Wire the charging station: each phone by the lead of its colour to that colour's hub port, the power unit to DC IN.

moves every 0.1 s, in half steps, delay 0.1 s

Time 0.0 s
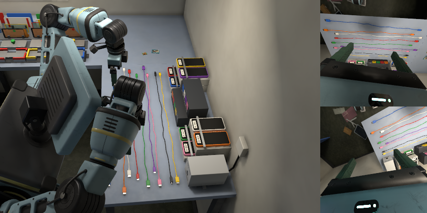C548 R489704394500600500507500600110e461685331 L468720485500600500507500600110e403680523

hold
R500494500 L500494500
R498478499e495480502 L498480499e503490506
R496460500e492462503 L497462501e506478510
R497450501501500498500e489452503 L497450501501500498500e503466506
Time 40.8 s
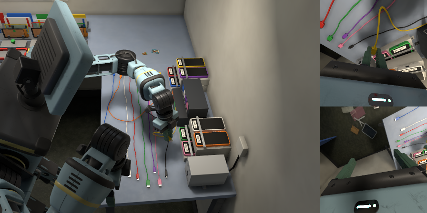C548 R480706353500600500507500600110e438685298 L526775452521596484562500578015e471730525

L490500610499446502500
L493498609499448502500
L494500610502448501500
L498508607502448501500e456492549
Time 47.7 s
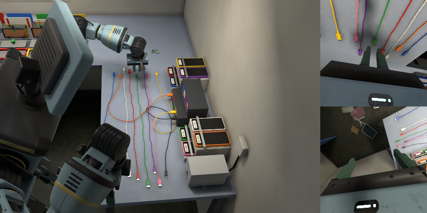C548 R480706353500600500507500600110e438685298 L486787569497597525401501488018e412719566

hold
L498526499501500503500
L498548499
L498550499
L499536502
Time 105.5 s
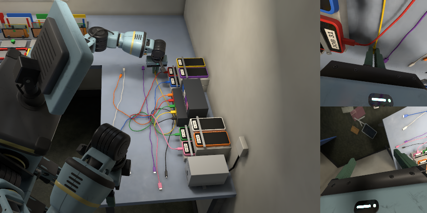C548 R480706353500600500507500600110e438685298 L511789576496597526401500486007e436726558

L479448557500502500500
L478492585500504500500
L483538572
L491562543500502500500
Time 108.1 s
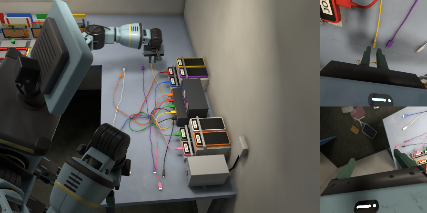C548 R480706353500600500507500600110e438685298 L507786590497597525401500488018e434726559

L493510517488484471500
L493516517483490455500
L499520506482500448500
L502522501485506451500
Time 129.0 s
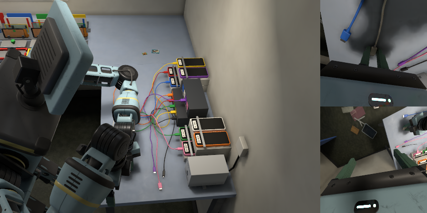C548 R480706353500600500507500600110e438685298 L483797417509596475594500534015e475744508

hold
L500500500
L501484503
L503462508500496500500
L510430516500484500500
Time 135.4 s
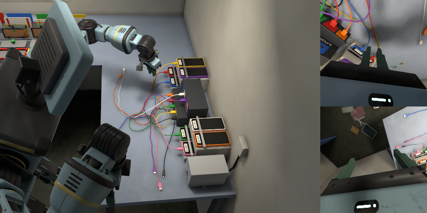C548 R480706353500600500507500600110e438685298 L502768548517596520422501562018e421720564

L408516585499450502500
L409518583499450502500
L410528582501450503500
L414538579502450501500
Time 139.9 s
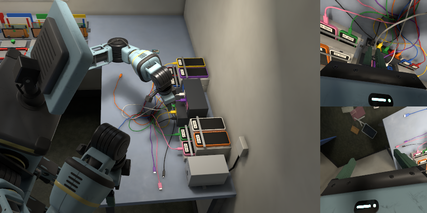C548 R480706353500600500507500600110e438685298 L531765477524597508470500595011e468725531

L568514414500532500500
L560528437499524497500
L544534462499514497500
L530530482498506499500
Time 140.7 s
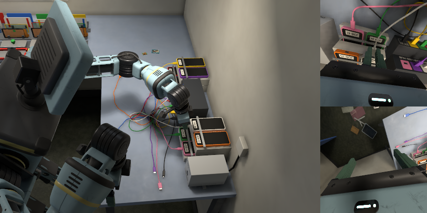C548 R480706353500600500507500600110e438685298 L546772461526597503489500599011e477727513

hold
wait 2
L502500505499500497500
L504500509
L508500506
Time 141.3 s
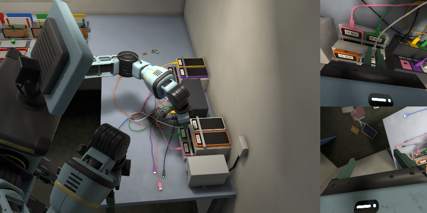C548 R480706353500600500507500600110e438685298 L546772462527596503488500599011e476728514

L511500501
L515500501
L517500502501500498500
L521502504500500496500
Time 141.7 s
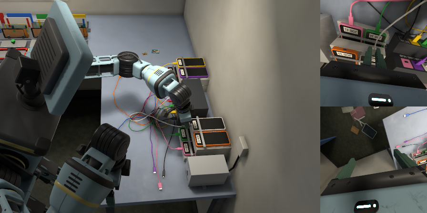C548 R480706353500600500507500600110e438685298 L548772462526596503489500599011e477727513

L525502504501500494500
L525502504501500494500
hold
L508502502499500497500
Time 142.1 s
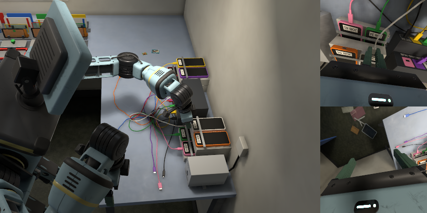C548 R480705353500600500507500600110e438685298 L549772462527596503489500599011e478727512

L499500502500500500500
L497500501499500502500
hold
hold
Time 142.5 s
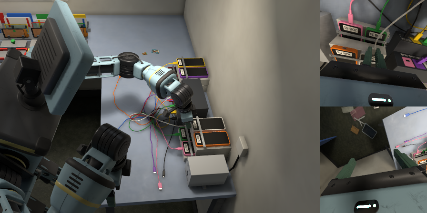C548 R480706353500600500507500600110e438685298 L549772463526597502489500599011e477727512

hold
hold
L497500501500500500510
L497500501500500500506
hold
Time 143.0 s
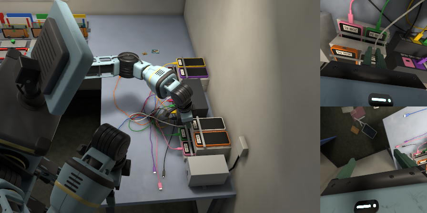C548 R480706353500600500507500600110e438685298 L549772463526596502489500599021e477728513

hold
L498492499
L495478497
L482462486500510500500
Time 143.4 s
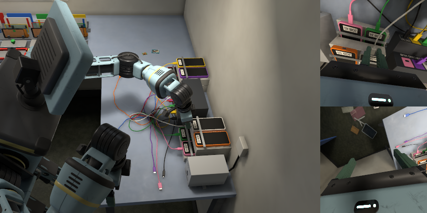C548 R480706353500600500507500600110e438685298 L549771463526596502489500599017e477727513

L469452468500526500500
L464460447500540500500e503478499
L462484430500548500500
L463502420500550500500
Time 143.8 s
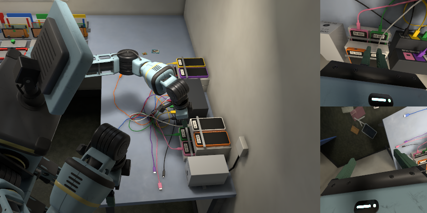C548 R480706353500600500507500600110e438685298 L542762454526596497511500599017e478723513

L465508416500550500500
L466508414500550500500
L463508415499552502500
L462508417499552502504
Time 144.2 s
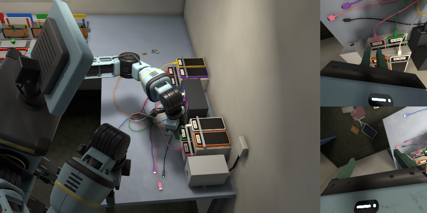C548 R480706353500600500507500600110e438685298 L534764436523596488547500588017e480726506

L465508416500550500500e511498458
L467512417500550500500
L466518419500550500500
L466530423500550500500
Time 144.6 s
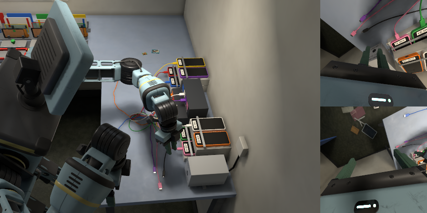C548 R480706353500600500507500600110e438685298 L526766418517597480577500564021e482726496

L470546432500550500500
L476558442500548500500
L480564456500544500500
L484558469500536500500
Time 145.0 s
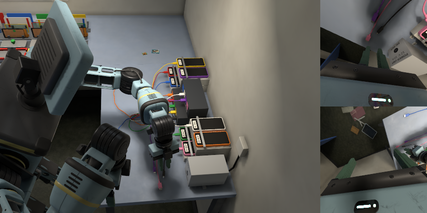C548 R480706353500600500507500600110e438685298 L520777404508597476595500532021e482733486

L489550478500524500500
L492536485500512500500
L497520492
L500508496
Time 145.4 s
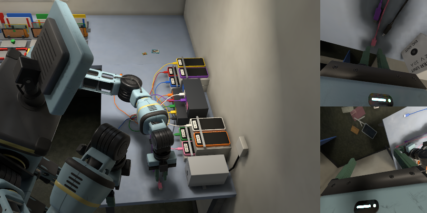C548 R480706353500600500507500600110e438685298 L518786400504597475599500517021e481737483

hold
L500500500
hold
hold
L500524500498500499500e498506504
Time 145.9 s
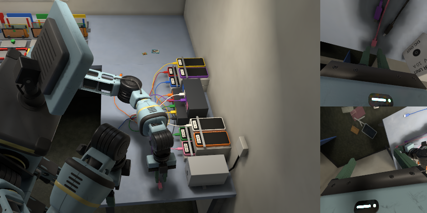C548 R480706353500600500507500600110e438685298 L518787400504597475598500518021e481737483

L500546500498502499500
L499548502
L500536500
L500524500
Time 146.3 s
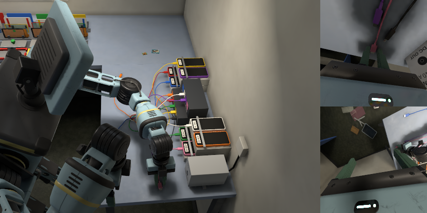C548 R480706353500600500507500600110e438685298 L518795400504596474599500517021e480741483

L501512498500500500479
hold
hold
hold
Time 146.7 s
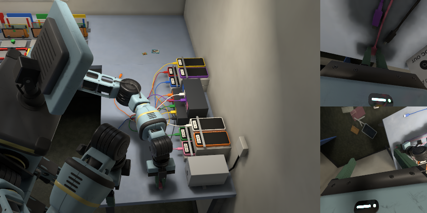C548 R480706353500600500507500600110e438685298 L518797400505596474599500517015e480742483

L498498499
L499484502500498500500
L501460507500494500500
L502422513500478500500
L505394521500462500500e511446522
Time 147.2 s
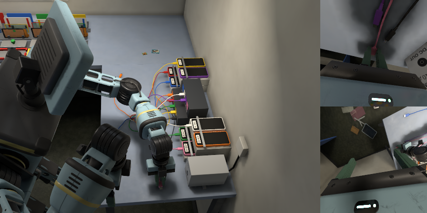C548 R480706353500600500507500600110e438685298 L518791401506596474598500521015e481738485

L510384537500454500500e509438534
L514392559501450503500e505444547
L518424591501448503500e498464569
L522458618500448500500e488482588
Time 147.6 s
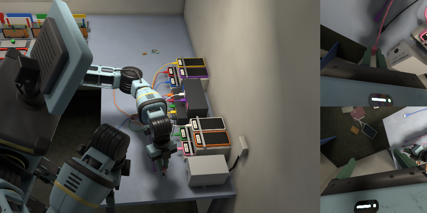C548 R480706353500600500507500600110e438685298 L521768411514596478585500553015e482727495

L525484633500448500500e479494597
L526494636500446500500e473496594
L524502635502446501500e468502587
L525498633502448501500e466498579
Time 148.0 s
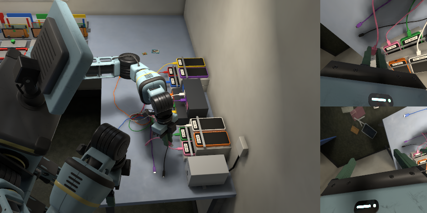C548 R480706353500600500507500600110e438685298 L526764439522596485557500582015e476726516

L525498633500448500500e464496574
L524500635500448500500e462496568
L527500634500448500500e462496559
L528504628502448501500e466498548
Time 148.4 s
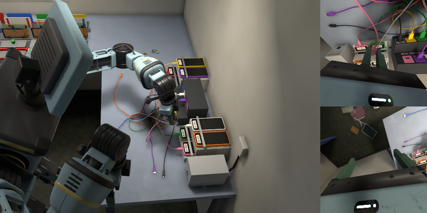C548 R480706353500600500507500600110e438685297 L532764468526596494522501598015e468725531

L532520607502454501500e477504531
L534532581500464500500
L530536550500478500500
L524530528
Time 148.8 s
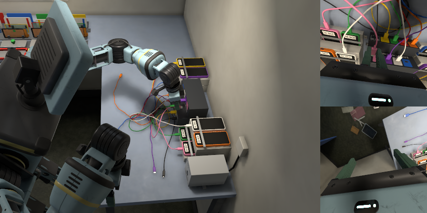C548 R480706353500600500507500600110e438685298 L539769489525597502491501600015e465727535

L514520512503498499500
L507510504
L503502499500500500500
hold
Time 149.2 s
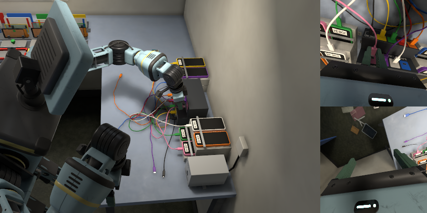C548 R480706353500600500507500600110e438685298 L542772491526597503489500599015e465728534

hold
L500500500
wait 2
L503500504501500498500
L506500505
L509500505501500498500
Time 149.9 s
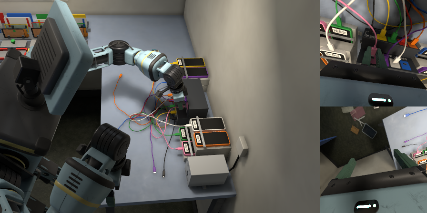C548 R480706353500600500507500600110e438685298 L542772492526596503489500599015e465728534

L510500503
L514500503
L520500501499500497500
L525502504500500496500
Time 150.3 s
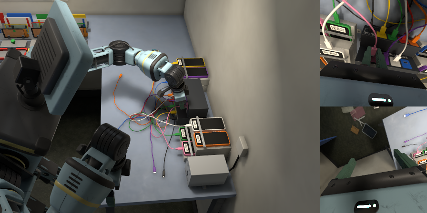C548 R480706353500600500507500600110e438685298 L544772492526596503489500599015e466728533

L525502504501500494500
L521502504501500494500
hold
L510500503499498497500
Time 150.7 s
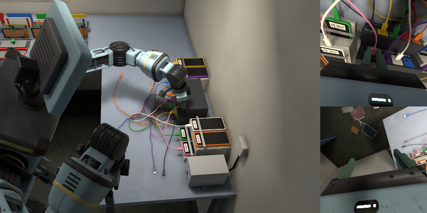C548 R479705353500600500507500600110e438685298 L546772492527596503489500599015e467728532

L499500502499498502500
L497500501
L497500501500500500500
hold
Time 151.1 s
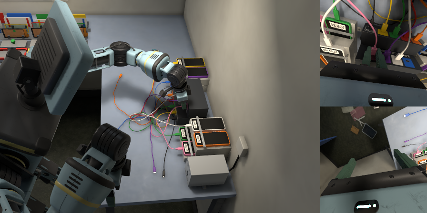C548 R481706353500600500507500600110e438685298 L546772492526596503489500599015e467728532

hold
L499500502500500500510
L499500502500500500507
hold
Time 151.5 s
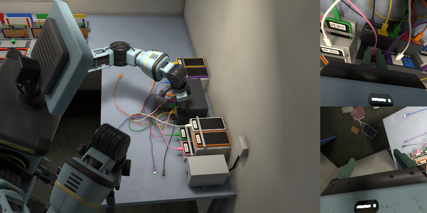C548 R480706353500600500507500600110e438685298 L546772492527596503489500599025e466728533

hold
L499498497
L495484497
L488468494500504500500
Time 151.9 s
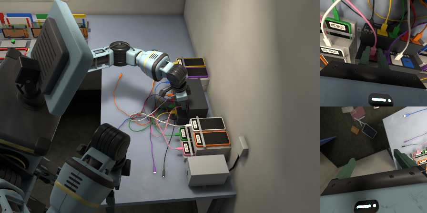C548 R480706353500600500507500600110e438685298 L545771492527596503489500599022e466728533

L474454473500520500500
L462454448500536500500e495478509
L459472427500546500500
L461496414500550500500
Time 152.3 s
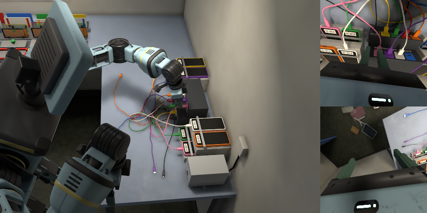C548 R480706353500600500507500600110e438685298 L538762482527596497512500599022e466724534

L461506405499552502500
L462508404499554502500
L462508404500554500500
L462508404500552500496e523500465
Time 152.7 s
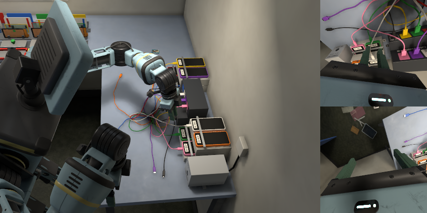C548 R480706353500600500507500600110e438685298 L530764462523596487550500587022e469727529

L461506405500552500500
L463508406500552500500
L463512406499552502500
L462516408499552502500
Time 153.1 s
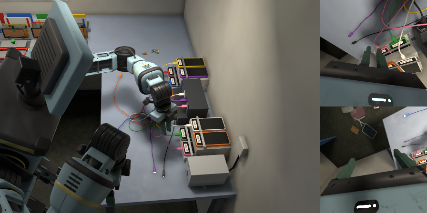C548 R480706353500600500507500600110e438685298 L521766442516596479579500561018e474728519

L464532413500552500500
L467548420500550500500
L474562437500548500500e512526456
L481568454500544500500e506526467
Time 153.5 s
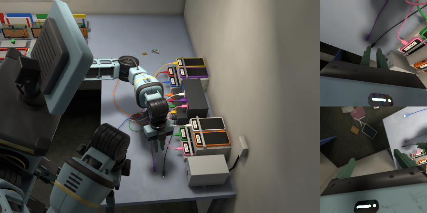C548 R480706353500600500507500600110e438685298 L514775425507597475596500527018e478733508

L484562469500532500500
L489548478500520500500
L495530488
L499516493
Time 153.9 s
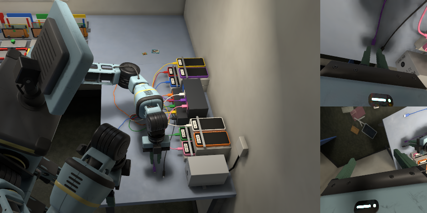C548 R480706353500600500507500600110e438685298 L512786420503597474599500511018e478737504

hold
hold
L500500500
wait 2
L500524500500502500500
L501546498
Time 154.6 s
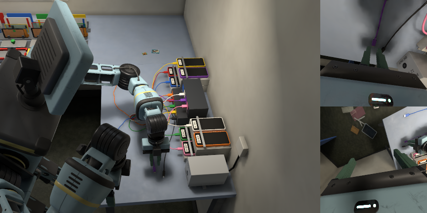C548 R480706353500600500507500600110e438685298 L512787419503597474599500511018e478739504

L499550497
L500536500
L499524502
L502512501500500500482
